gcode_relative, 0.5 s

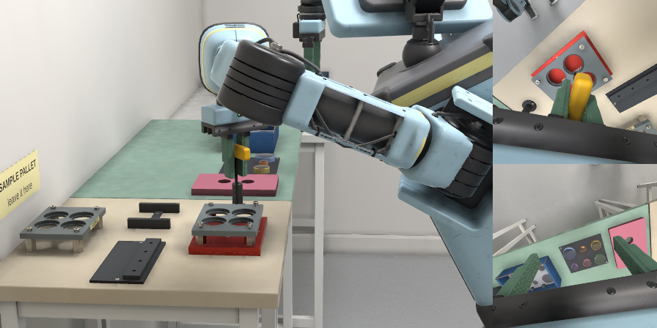R 375 -398 246, 0 0 -100, 0 100 0, 110. L 441 118 140, 0 0 -100, 70 72 0, 15. Base. Camera 127 1398 511, 22 -94 -26, -98 -22 -2

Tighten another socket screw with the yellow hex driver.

T2 G91 G1 X-24.0 Y26.2 Z-2.4 A-0.2 B-0.2 C60.3 S0.4
